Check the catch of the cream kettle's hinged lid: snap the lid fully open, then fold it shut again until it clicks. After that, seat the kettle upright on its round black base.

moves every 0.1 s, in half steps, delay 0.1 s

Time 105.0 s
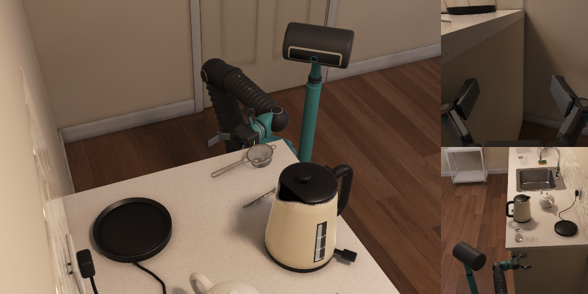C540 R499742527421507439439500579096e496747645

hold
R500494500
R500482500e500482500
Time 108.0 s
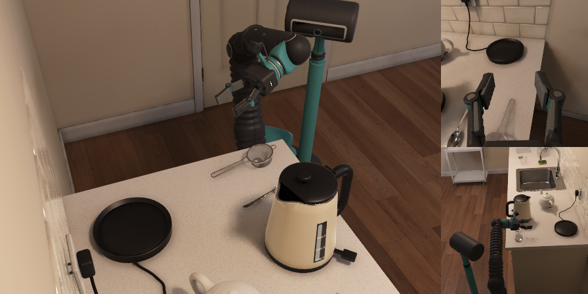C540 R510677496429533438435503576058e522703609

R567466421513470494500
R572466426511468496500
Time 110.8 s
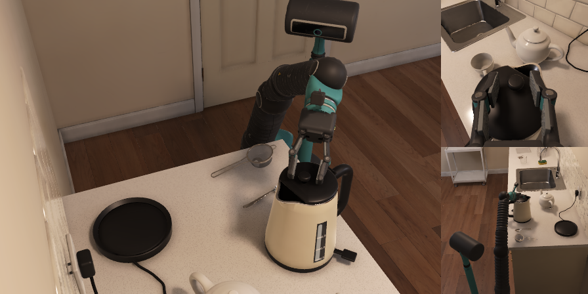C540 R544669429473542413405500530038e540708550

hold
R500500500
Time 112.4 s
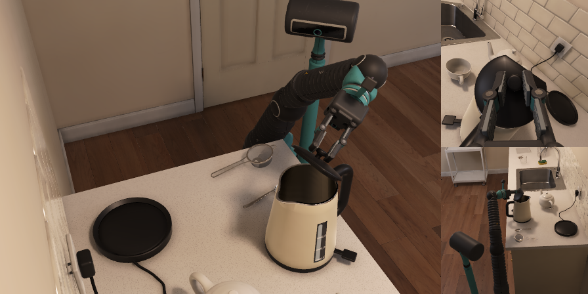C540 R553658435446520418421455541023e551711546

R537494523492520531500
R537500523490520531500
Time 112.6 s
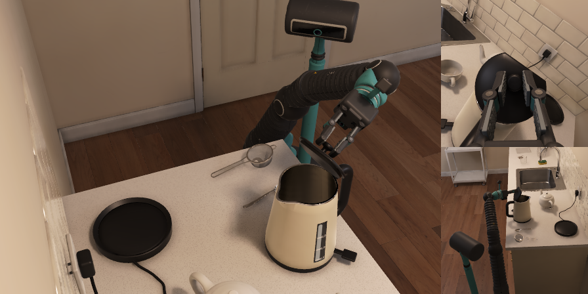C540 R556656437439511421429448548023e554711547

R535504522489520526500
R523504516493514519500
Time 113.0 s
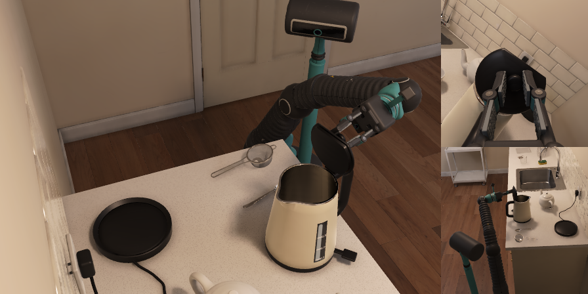C540 R563657441429492430448440560023e557711549

R504502503
hold
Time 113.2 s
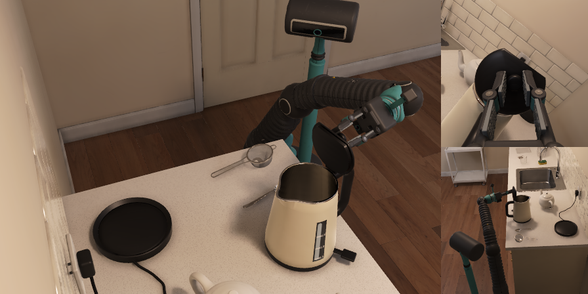C540 R563657442428490432450440562030e557711549

hold
hold
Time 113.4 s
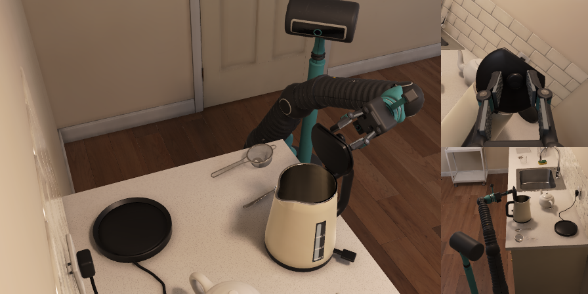C540 R564657442428490432450439562035e557711549

R500500500500500500483
hold
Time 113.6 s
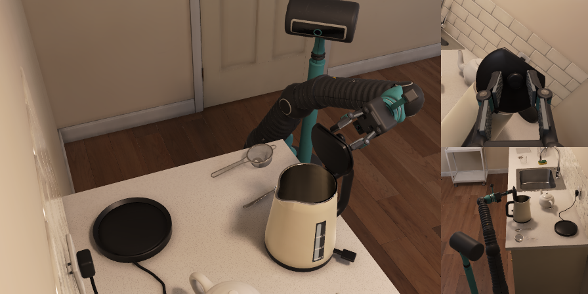C540 R564657442428490432450439562035e557711549

hold
hold
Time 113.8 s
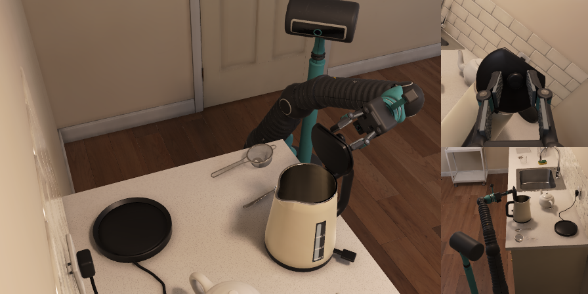C540 R564657442428490432450439562034e557711549

hold
hold
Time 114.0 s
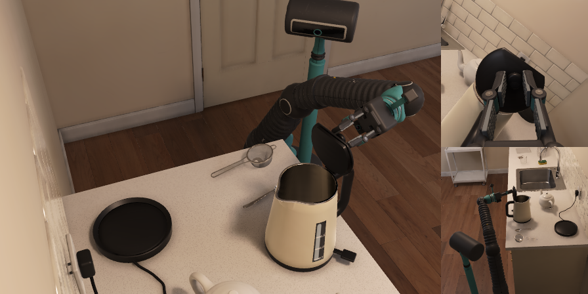C540 R564657442428490432450440562024e557711549

R496500497503498496494
R491500494505494493500
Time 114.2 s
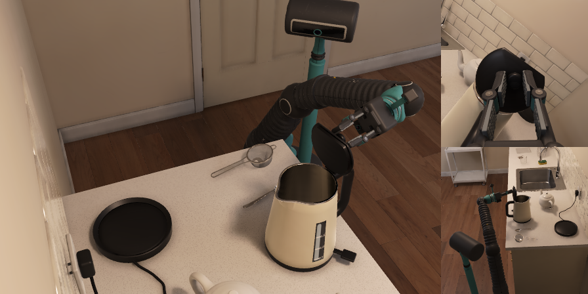C540 R564657442428490432450439562024e557711549

R482498489506490487500
R473500481510484477500
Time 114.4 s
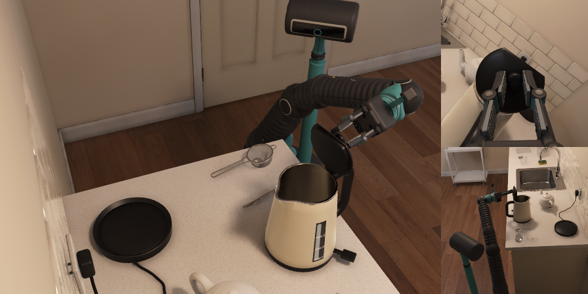C540 R563657442429493430447440560024e557711549

R466502476511480472500
R466506476510478469500
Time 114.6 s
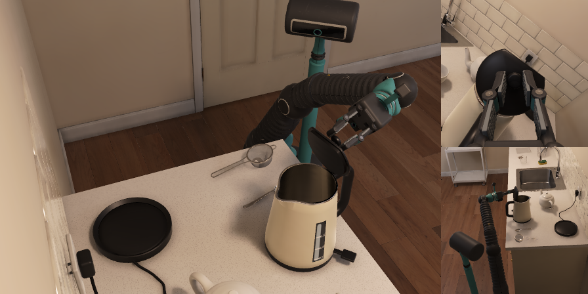C540 R560656440432501426440442555024e556711548

R468508476508480469500
R467512478506482469500
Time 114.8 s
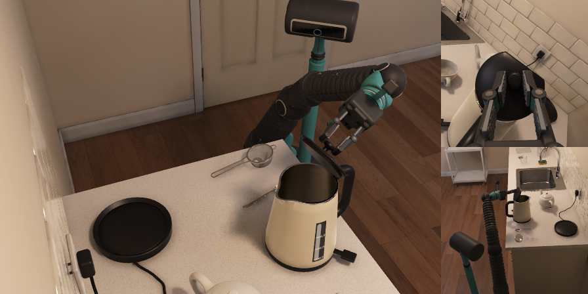C540 R556657437439511422429448548023e554711547

R467514478504484466500
R469518480502484464500
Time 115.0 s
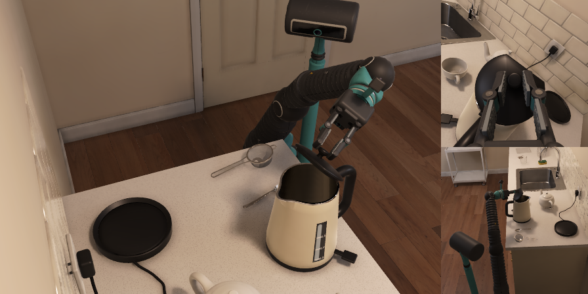C540 R553658435446521418421455541023e552711546

R471522481502488464500
R473526483500490464500
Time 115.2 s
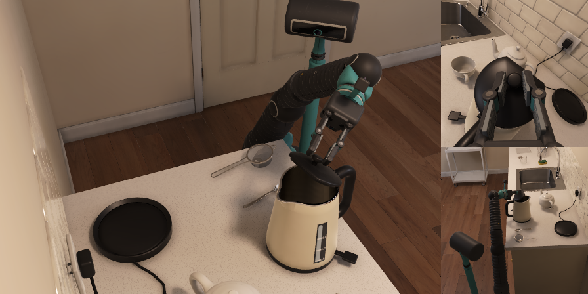C540 R550660433454529416413466536023e549711545

R474530485500492464500
R477532490498494463500
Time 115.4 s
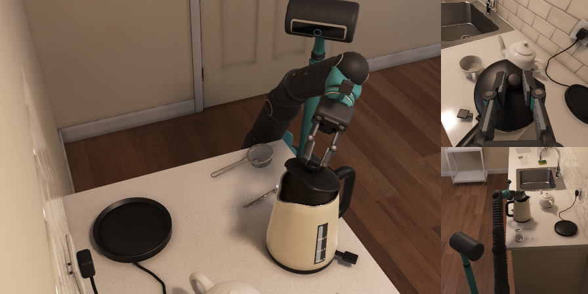C540 R547663431462535415408478532023e546710545

R483528493500498467500
R489522496500500478500
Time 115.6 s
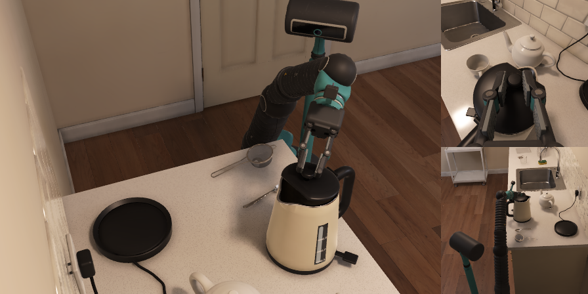C540 R545667430469540413405491530023e542709548

R492514497501500486500
hold
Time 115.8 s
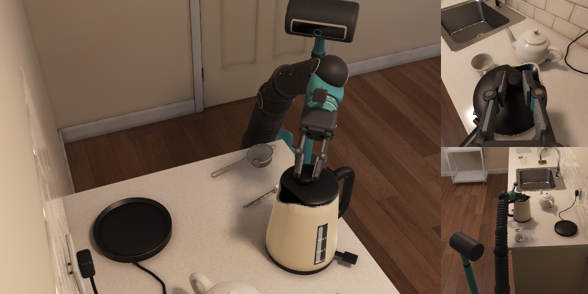C540 R544668429473542413404500529023e540708550

hold
R496512497504502503519
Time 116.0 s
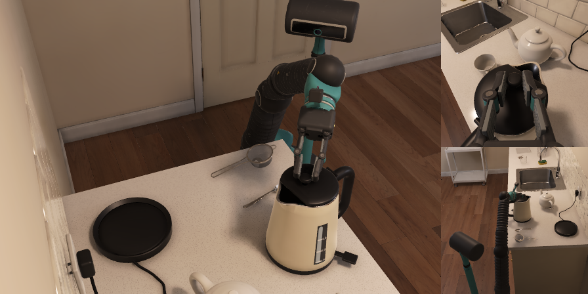C540 R544668429475542413404503529023e540707551

hold
R496512497504502501500
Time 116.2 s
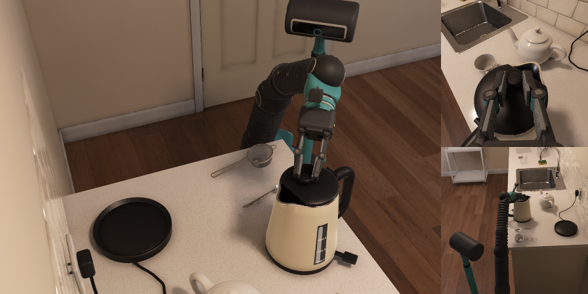C540 R544668430475542413404503529023e540707551

hold
hold
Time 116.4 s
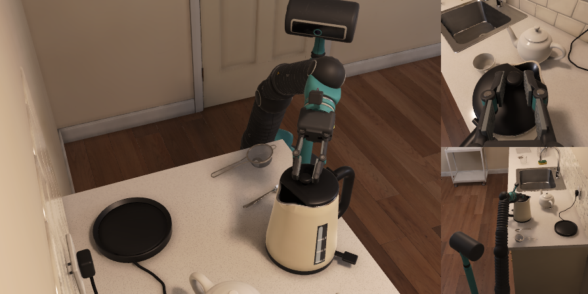C540 R544670429475543413404503529033e540707551

R500498500
R500498502500502502516
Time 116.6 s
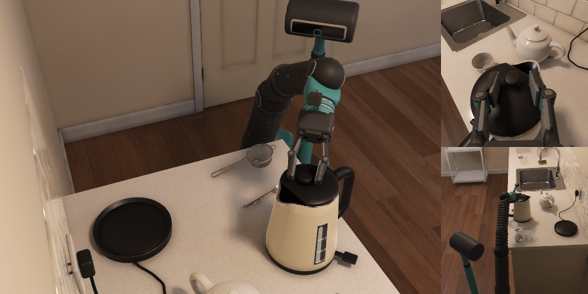C540 R543670429474543413405502530042e540707550

R504490513497506504500
R510482526495512505500
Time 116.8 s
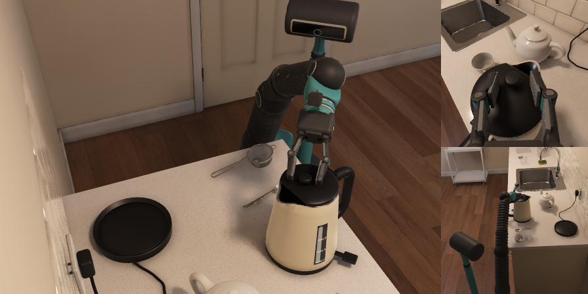C540 R543670429474543414405502530050e540708550

R524484535491520506500
R536492537488528508500
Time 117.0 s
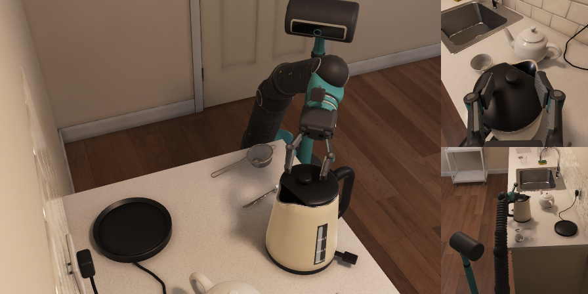C540 R544668432470541414406501534058e541707552

R549502535488532512500
R556514530488532512500
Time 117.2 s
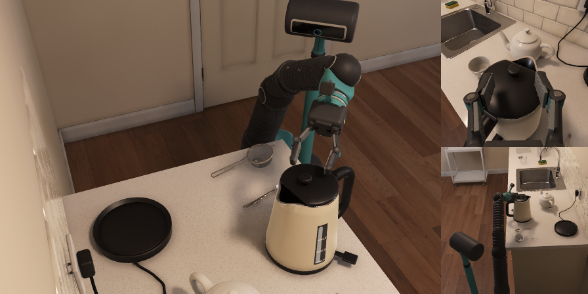C540 R549667437458535416411500545058e545706555

R560520527486532512500
R558522527486532512500
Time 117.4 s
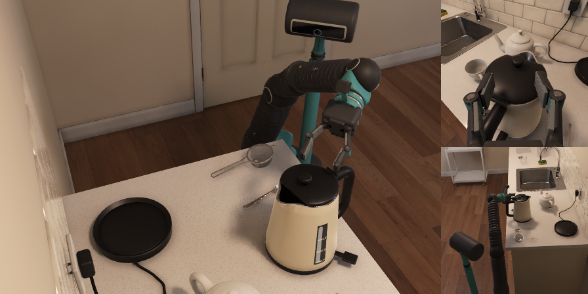C540 R555669440447529420416498555058e549707555

R553526524488532512500
R545534520488532512500
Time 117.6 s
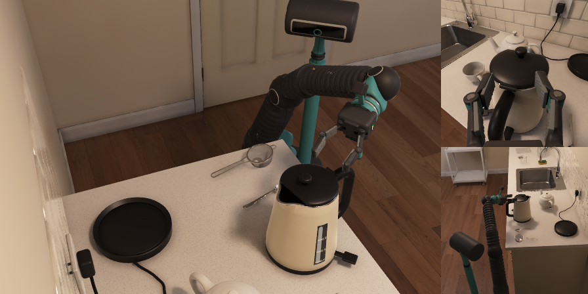C540 R561671442437522425423498564058e553708554

R536552515486530510500
R526568511488528510500
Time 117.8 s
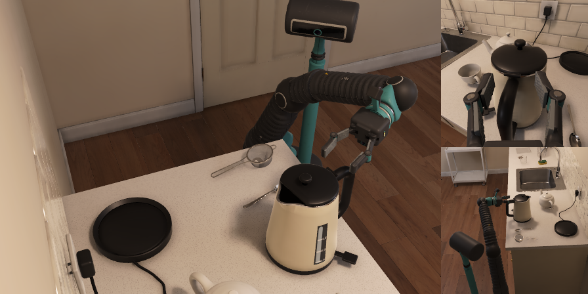C540 R565674444431518430429498570058e555709553

R511568506492524509500
R500556500495516505500
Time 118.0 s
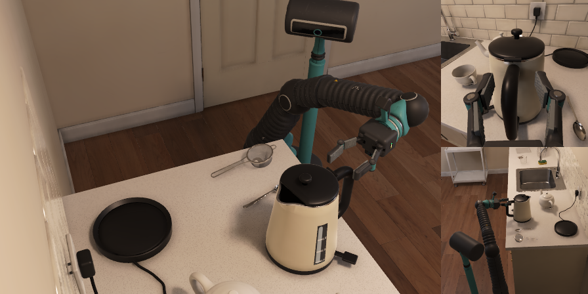C540 R568683446422511438438499578058e558710552

R494530499498508502500
R496510499
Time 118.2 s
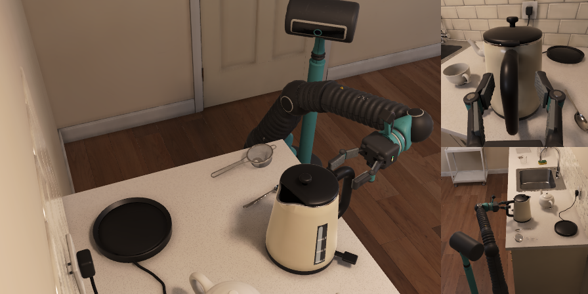C540 R568688445419508442442500581058e558710552

hold
hold
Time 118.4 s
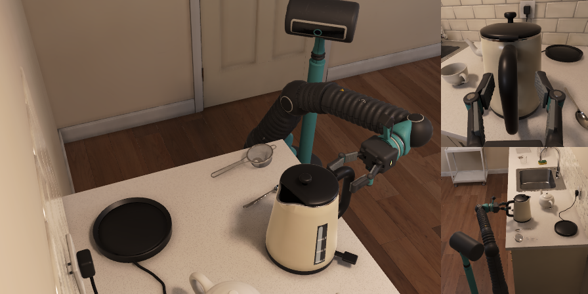C540 R568688445419508442442500582058e558711552

R486504485500502500500
R474508473
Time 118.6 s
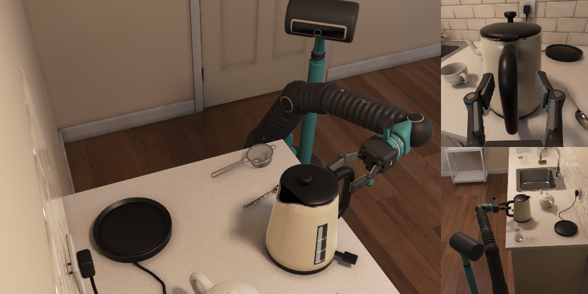C540 R568688445419509442442500582058e558711552

R470510466500502500500
R474506473500502500500
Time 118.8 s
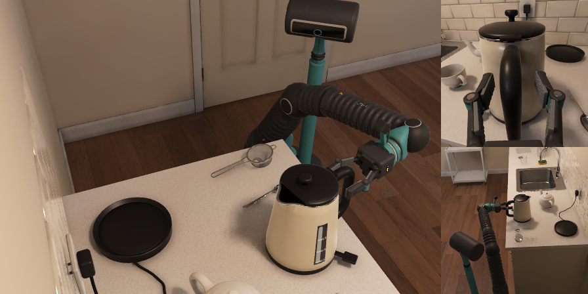C540 R565689442418509443443500582058e558711550

R485504483
hold
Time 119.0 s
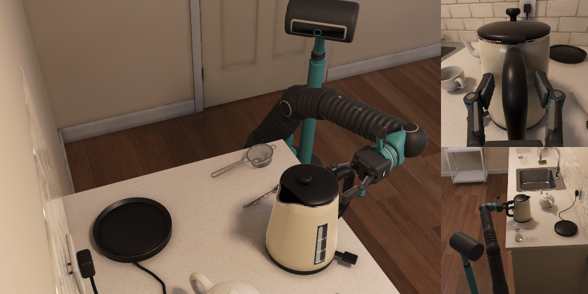C540 R562690439418509444444500583058e557712548

hold
R500500500500500500460
R498500500500500500460
R498500500500500500460
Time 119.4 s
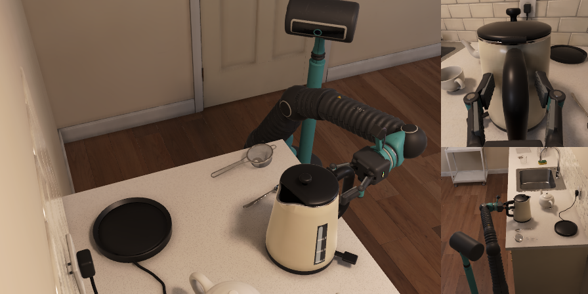C540 R562690439418509444444500583058e557712548

hold
hold
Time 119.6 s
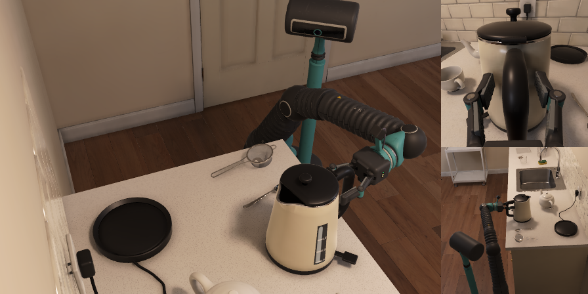C540 R562690439418509444444500583053e557712548

R500500502500500500460
R500500500500500500472
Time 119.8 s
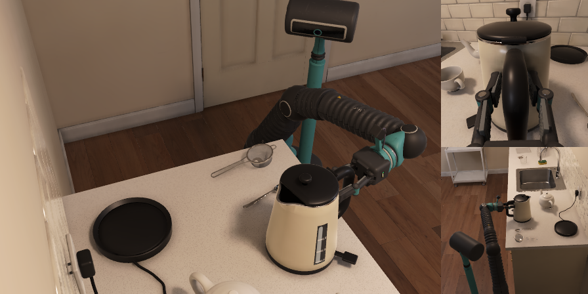C540 R562690439418509444444500583021e557712548

hold
hold
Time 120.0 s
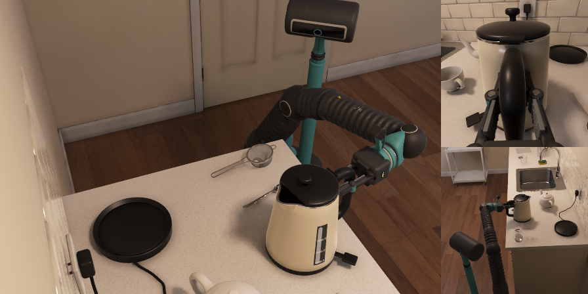C540 R562690439418509444444500583018e557712548

hold
hold
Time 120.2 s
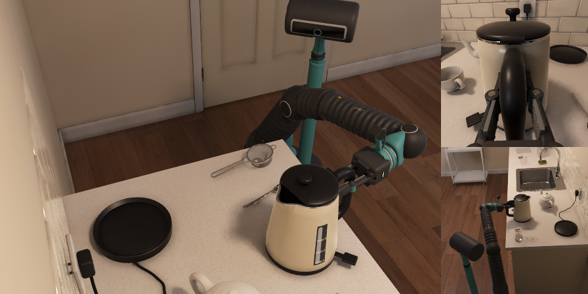C540 R562690439418509444444500583018e557712548

hold
hold
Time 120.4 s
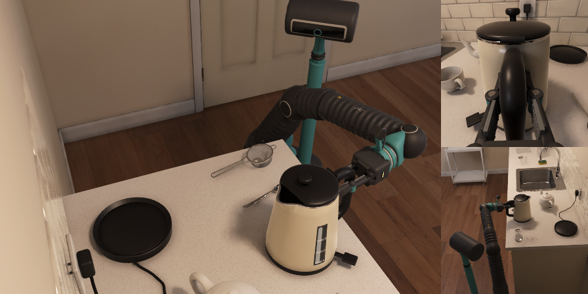C540 R562690439418509444444500583015e557712548

hold
hold
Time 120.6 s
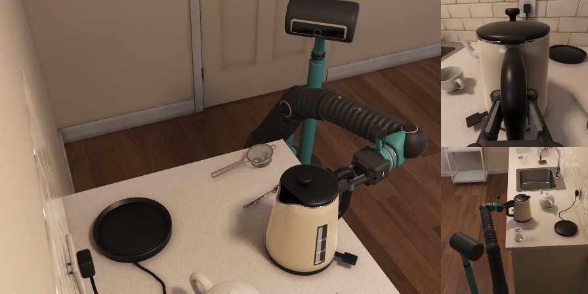C540 R562690439418509444444500583005e557712547

hold
R494476501498500502500
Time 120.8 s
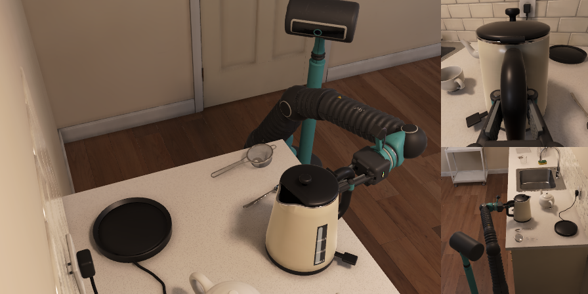C540 R562690439418509444444500583005e557712547

R489452502
R487434506497500504500
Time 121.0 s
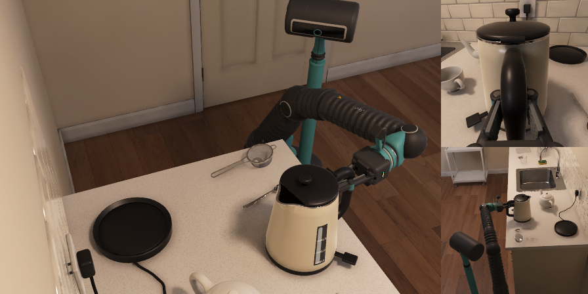C540 R562689438417508444444500583005e557712547

R487428506492500511500
R489446502
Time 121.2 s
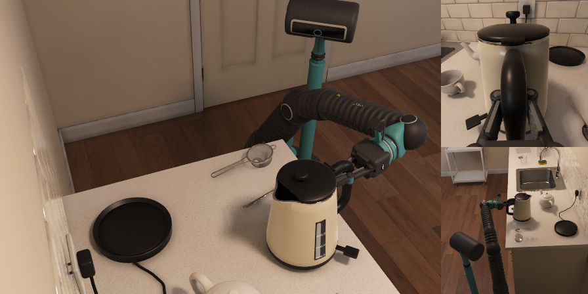C540 R560681439417510444444499583005e559714545

R495474503
hold
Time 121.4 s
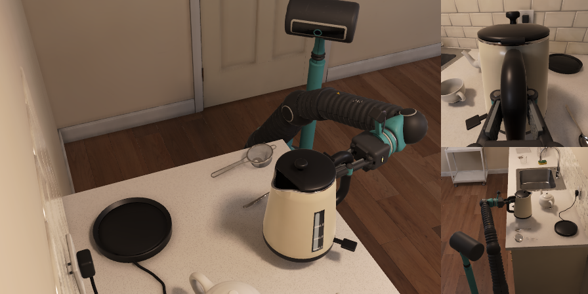C540 R559678439417508444444499583005e559714544

hold
R500492502495500507500
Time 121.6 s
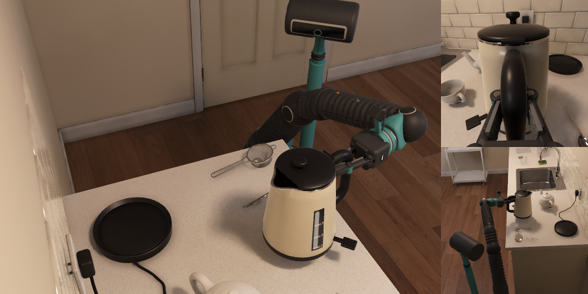C540 R559678439417508444444499583005e559714544

R500492502492500509500
R485492503
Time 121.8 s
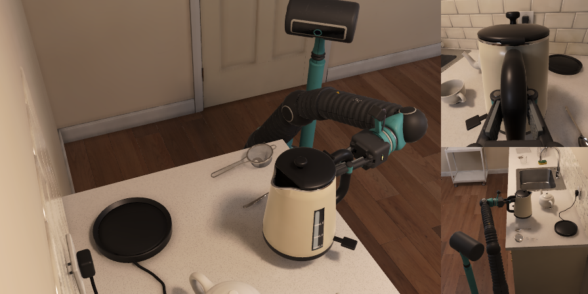C540 R559677439417507444444500583005e559714544

R456492506495502505500
R425490509497506506500
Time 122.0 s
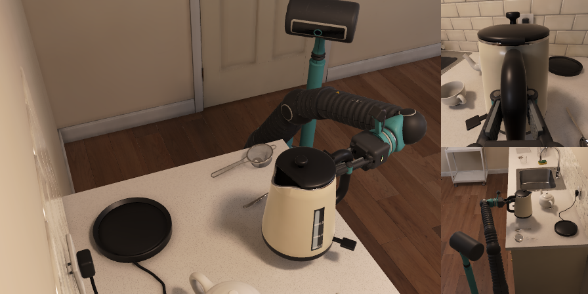C540 R558677439417505444444500583005e558713546

R403490509497510506500
R393490509497510506500
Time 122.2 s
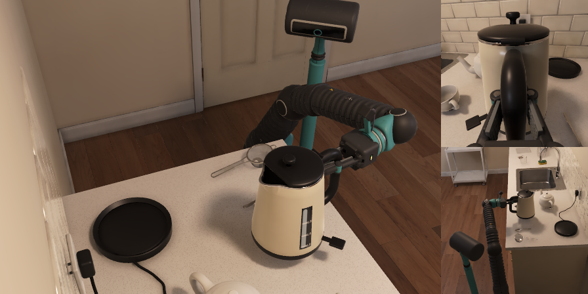C540 R551677440416505445445500584005e554711548

R388492512497510506500
R390492513497508506500
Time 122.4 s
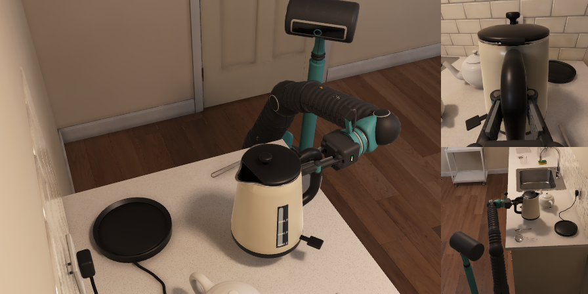C540 R540677440415505448448500586005e549709551

R390490513497508504500
R390490513497510504500
